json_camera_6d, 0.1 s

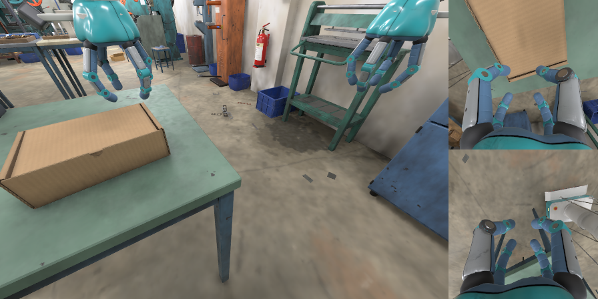R 293 -135 335, 1 77 64, -82 37 -44, 39, tips 0 -26 123, 27 0 123, 0 26 123, -26 0 123. L -181 -117 317, -2 74 67, -87 -35 35, 58, tips 0 36 123, 36 0 123, 0 -36 123, -36 0 123. Base. Head 0 40. Camera 267, 0 -76 -65
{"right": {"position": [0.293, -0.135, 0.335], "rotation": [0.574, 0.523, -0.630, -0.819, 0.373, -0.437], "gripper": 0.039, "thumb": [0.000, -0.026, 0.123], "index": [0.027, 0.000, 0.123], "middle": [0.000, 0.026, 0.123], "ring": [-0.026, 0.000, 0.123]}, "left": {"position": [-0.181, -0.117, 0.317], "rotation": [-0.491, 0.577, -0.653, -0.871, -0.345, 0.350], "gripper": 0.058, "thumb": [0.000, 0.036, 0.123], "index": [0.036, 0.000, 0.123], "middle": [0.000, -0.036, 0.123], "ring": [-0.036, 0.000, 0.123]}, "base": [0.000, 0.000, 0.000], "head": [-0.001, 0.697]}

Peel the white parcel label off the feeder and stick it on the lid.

{"right": {"position": [0.293, -0.135, 0.331], "rotation": [0.572, 0.524, -0.631, -0.820, 0.375, -0.433], "gripper": 0.039, "thumb": [0.000, -0.026, 0.123], "index": [0.027, 0.000, 0.123], "middle": [0.000, 0.026, 0.123], "ring": [-0.027, 0.000, 0.123]}, "left": {"position": [-0.262, -0.102, 0.285], "rotation": [-0.456, 0.662, -0.595, -0.887, -0.391, 0.244], "gripper": 0.049, "thumb": [0.000, 0.032, 0.123], "index": [0.032, 0.000, 0.123], "middle": [0.000, -0.032, 0.123], "ring": [-0.032, 0.000, 0.123]}, "base": [0.000, 0.000, -0.003], "head": [-0.001, 0.697]}
